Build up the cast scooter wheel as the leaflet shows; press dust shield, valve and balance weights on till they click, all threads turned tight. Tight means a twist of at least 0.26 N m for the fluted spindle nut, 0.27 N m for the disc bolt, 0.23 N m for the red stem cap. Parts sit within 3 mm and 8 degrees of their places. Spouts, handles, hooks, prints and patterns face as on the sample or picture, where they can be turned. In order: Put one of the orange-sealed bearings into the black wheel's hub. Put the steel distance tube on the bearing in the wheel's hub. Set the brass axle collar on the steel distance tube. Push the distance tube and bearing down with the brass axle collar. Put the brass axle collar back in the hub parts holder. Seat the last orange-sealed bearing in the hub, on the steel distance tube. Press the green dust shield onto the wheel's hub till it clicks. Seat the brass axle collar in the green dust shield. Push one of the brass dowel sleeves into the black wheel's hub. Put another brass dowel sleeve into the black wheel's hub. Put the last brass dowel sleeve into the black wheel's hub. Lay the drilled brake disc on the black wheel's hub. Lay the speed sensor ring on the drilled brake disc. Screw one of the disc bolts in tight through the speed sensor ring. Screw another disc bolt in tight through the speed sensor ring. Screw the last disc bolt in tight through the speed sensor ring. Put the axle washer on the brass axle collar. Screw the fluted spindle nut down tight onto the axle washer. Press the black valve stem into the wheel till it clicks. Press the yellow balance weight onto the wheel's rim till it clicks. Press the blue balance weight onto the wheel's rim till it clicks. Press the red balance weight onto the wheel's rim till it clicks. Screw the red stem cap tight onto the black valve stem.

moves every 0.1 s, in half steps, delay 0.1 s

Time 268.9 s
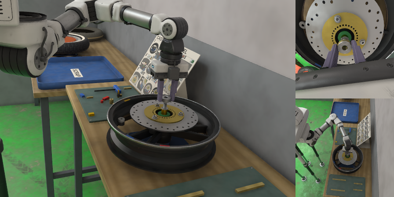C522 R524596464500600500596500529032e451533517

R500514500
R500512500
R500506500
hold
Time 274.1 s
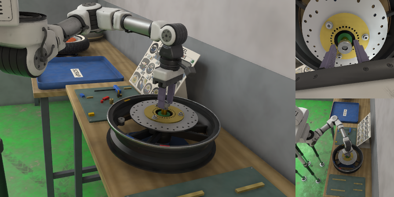C522 R524599464500600500458500409042e452539518

R500500500500394500500e496484499
R500500500500394500500
R500500500500394500500
R500500500500396500500
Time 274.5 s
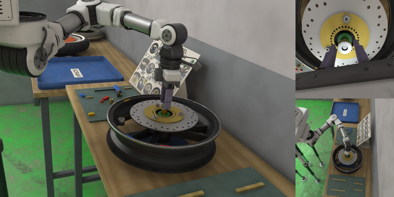C522 R524599464500600500536500407042e451535518

R500500500501396498500
R499500502500394500500
R500500500500394500500e496476494
R500500500500394500500e500500500
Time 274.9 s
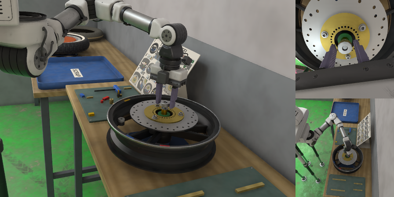C522 R524599464501600500592500460042e450529516

R500500500500402500460e500512504
R500500500500436500460
R500500500500474500460
hold
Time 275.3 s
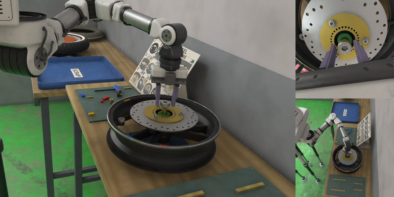C522 R524599464501600500600499508033e450530516

R500500500500500500490
R501500498500500500490
R501500498500500500490
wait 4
R500500500500544500500
R500500500500590500500
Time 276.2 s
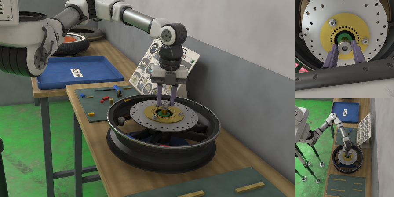C522 R524599464500600500600500504032e450530517

R501500498500606500500
R501500498500606500500
R500500500500606500500
R500500500500606500500e502530507
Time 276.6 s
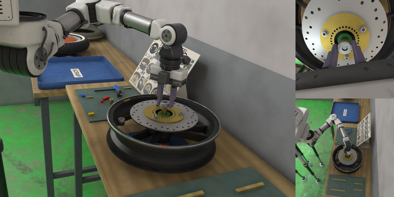C522 R524599464500600500573500432032e451536518

R500500500500606500500
R500500500500606500500
R500500500500606500500
R500500500500606500500
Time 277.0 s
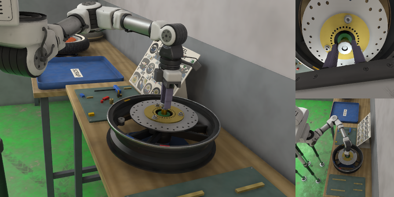C522 R524599463500600500502500400032e452541519

R500500500500606500500
R499500502500606500500
R499500502500606500500
R499500502500606500500
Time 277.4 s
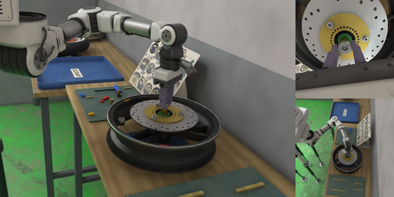C522 R524599463500600500430500429032e452545519

R499500502500606500500
R499500502500606500500
R501500503500606500500
R501498503500606500500
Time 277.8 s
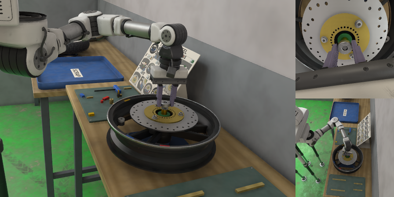C522 R524599463500600500400500501032e453548520

R501498503501606498500
R501498503501606498500e502520501
R501498503500606500500
R501498503501606498500
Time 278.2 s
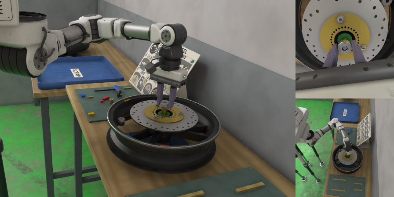C522 R523600463500600500431500572032e453552520

R502498501501606498500
R502498501500606500500
R502498501500606500500
R502498501501600498510
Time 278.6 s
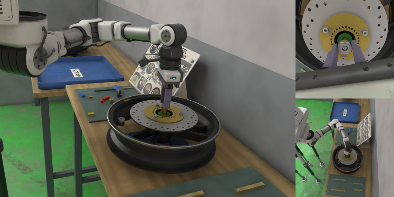C522 R523600463500600500504500600032e454554520

R502498501501564498500
R502498501500526500500
R502498501500504500500
R500500500500488500500
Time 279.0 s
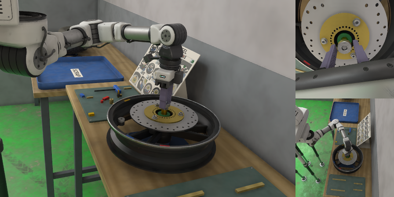C522 R524599464500600500542500591042e454555520

R500500500500450500500
R500500500500414500500
R500500500500398500500e497496501
R500500500500394500500
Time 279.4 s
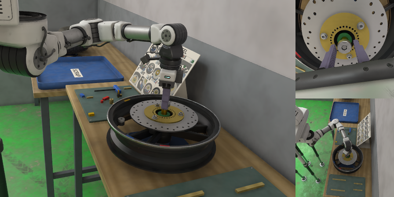C522 R524599464500600500498500600042e453553520

R500500500500394500500
R501500498500394500500
R500500500500394500500
R500500500500394500500e497492501
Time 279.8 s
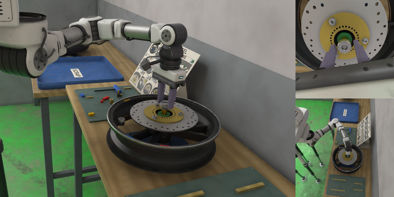C522 R524599463500600500427500568042e453550520

R500500500500394500500
R500502500500396500500
R500500500500396500500
R500500500499394497500
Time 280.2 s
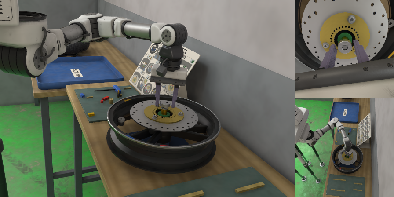C522 R524600464500600501400500496042e453548519

R500500500499394497500
R500500500500394500500e498488499
R500500500499394502500
R500500500500394500500
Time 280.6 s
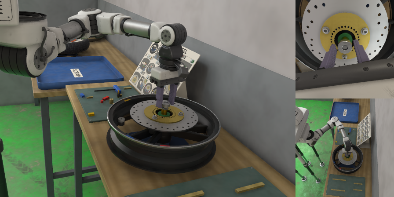C522 R524600463501600500434501425042e452545519

R500500500500394500500
R500500500500394500500
R500500500500394500500e496488500
R500500500500396500500
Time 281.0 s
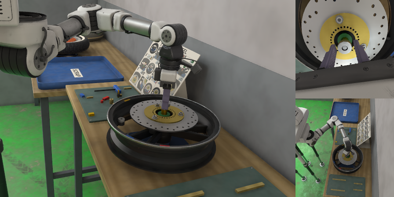C522 R524600464500600500507500400042e452540519

R500500500500396500500
R500500500500394500500
R500500500500394500500
R500500500500394500500
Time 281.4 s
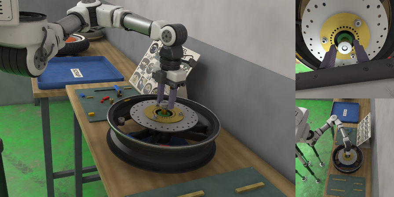C522 R524600463500600500576500435042e451536518

R500498500500394500500
R500500500500402500460e495480496
R500500500500436500460
R500500500500474500460
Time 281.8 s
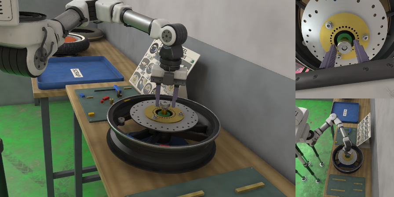C522 R524600463500600500600500503042e451531517

R500500500500494500460
R500500500
hold
hold
hold
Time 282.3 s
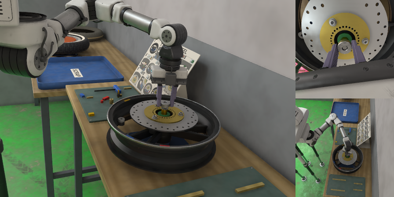C522 R524599463500600500600500509033e451531516

hold
R500500500500546500500
R500500500500590500500
R500500500500604500500
R500500500500606500500
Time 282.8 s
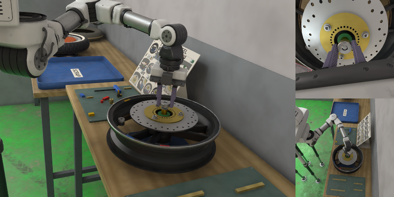C522 R524600463500600500591500458033e451534517

R500500500500606500500
R500500500500606500500
R500500500500606500500
R500500500500606500500
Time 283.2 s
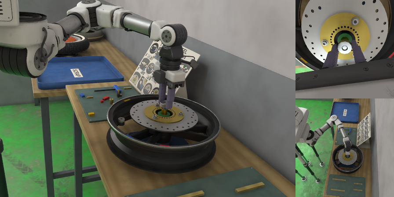C522 R524600463500600500533500406033e452539518

R500500500500608500500
R500500500500608500500
R500500500500606500500
R500500500500606500500e503526503
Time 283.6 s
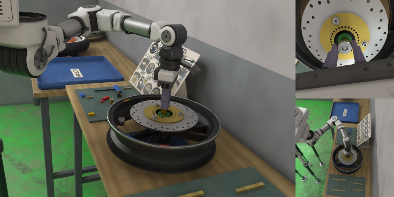C522 R524600463500600500455501411033e452543519

R500500500500606500500
R500500500500606500500
R500500500500606500500
R500500500500606500500
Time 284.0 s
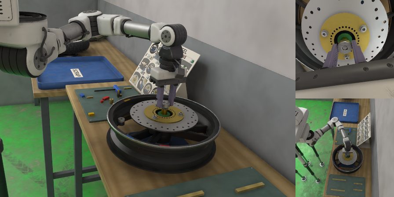C522 R524600463501600500404501471033e453548520

R500500500500606500500
R502498501500608500500
R502498501500608500500
R502498501500606500500
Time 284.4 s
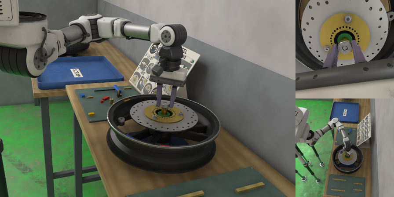C522 R524600463500600500413500549033e453551520

R502498501500606500500
R502498501500606500500
R502498501500606500500
R502498501500606500500
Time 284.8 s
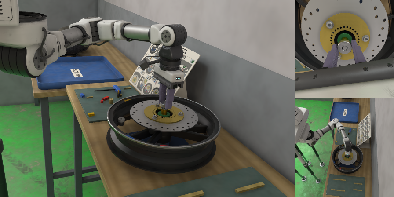C522 R524600463500600500474500597033e453553520

R502498501500606500500
R502498501501600498510
R502498501501564498500
R502498501500526500500
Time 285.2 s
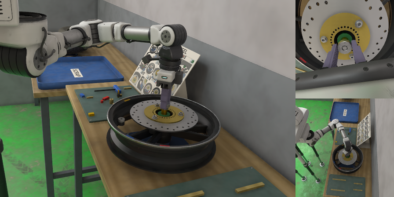C522 R524600463501600500540500592033e453555520

R502498501500502500500
R500498500502488501500
R500500500502452501500e499502502
R500502500500414500500
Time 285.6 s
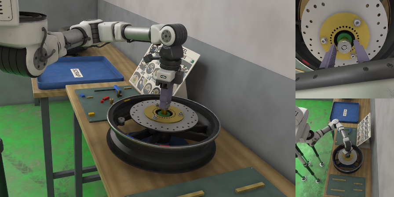C522 R524600464500600500527500596043e454555520

R500502500500396500500
R500500500500394500500
R500498500500394500500
R500500500500394500500
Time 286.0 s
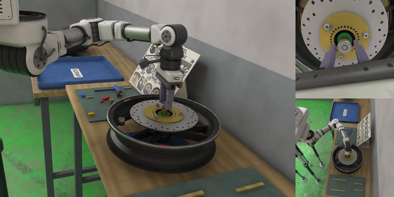C522 R524600464500600500451500587043e454552520

R500500500500394500500
R500500500500394500500e495492502
R500500500498394499500
R500500500500396500500
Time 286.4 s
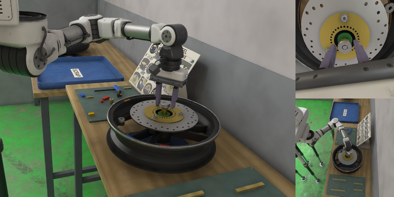C522 R524600463500600500403500525043e453550520

R500500500500396500500
R500500500501394498500e498490499
R500500500500394500500
R500500500500394500500
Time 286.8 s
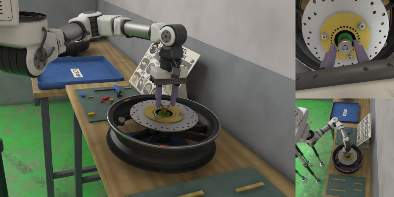C522 R524600464500600500414501448043e453547519

R500500500500394500500
R498500499500394500500
R500500500500394500500
R500500500500396500500e496488500
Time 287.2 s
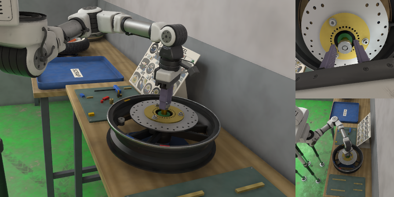C522 R524600464500600501477501403043e452543519

R500500500500396500500
R500500500500394500500
R500500500501394498500
R500500500501394498500
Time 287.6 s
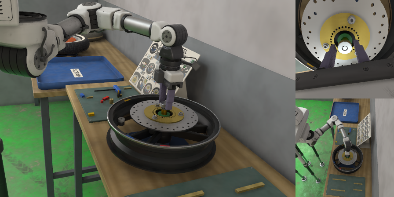C522 R524600463501600500554500416043e452539518

R500500500500394500500
R500500500500394500500e497482497
R500500500500394500500
R500500500498402499460
